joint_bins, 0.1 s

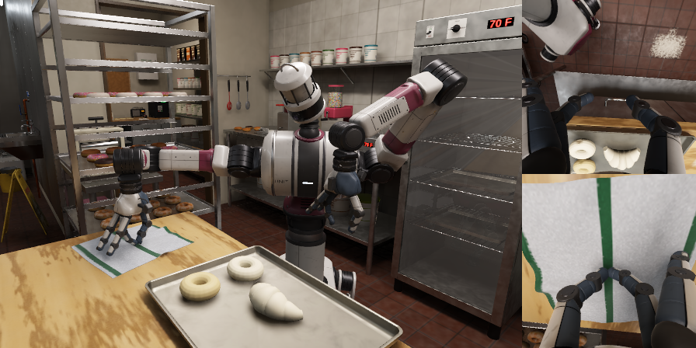R joints 148 90 62 112 -86 -100 53, 462 -493 921, 0 0 -100, 87 -50 0, 0, tips 0 -9 145, 23 92 138, 0 5 147, -23 96 135. L joints 169 22 50 121 138 61 111, 450 90 999, 0 0 -100, 71 70 0, 48, tips 0 35 145, 23 -100 131, 0 -31 146, -23 -100 131. Torso joints 113. Camera 1336 -10 1350, -96 -13 -24, -13 99 0

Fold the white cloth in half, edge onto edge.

128 128 128 128 128 128 128 0 128 127 128 128 128 128 128 128 128 128 128 128 128 128 128 128 128 128 128 100 128 128 128 128 128 128 128 128 128 128 128 128 128
